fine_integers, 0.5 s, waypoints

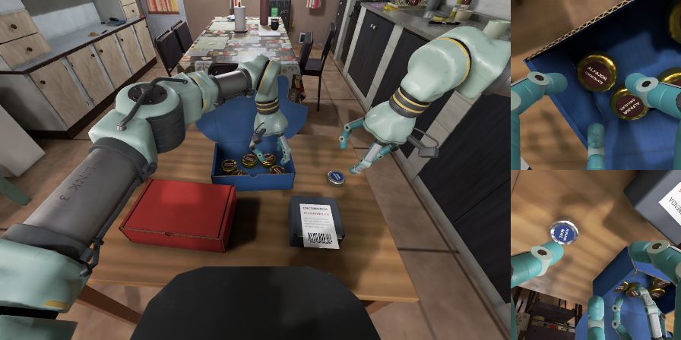R 492 -253 176, 16 19 -97, -9 98 17, 69, tips 0 -42 147, 37 21 146, -37 21 146. L 595 -62 93, -9 -17 -98, -10 98 -16, 61, tips 0 39 146, 33 -19 147, -33 -19 146. Base. Head 0 45. Camera 108 -3 518, 70 0 -71, 0 -100 0
49198,-25347,17602,-1113,29598,2708,6880,0,-4238,14661,3673,2113,14641,-3673,2126,14617,59518,-6204,9266,1474,-30284,2593,6125,0,3910,14627,3335,-1950,14675,-3314,-1887,14609,0,0,0,7,7849

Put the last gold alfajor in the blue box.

49217,-25310,17602,-1109,29596,2705,6902,0,-4187,14666,3709,2125,14645,-3700,2155,14622,54382,12146,11631,4415,-30028,1169,6343,0,3937,14632,3467,-1997,14675,-3533,-1986,14639,0,-20,3,4,7847
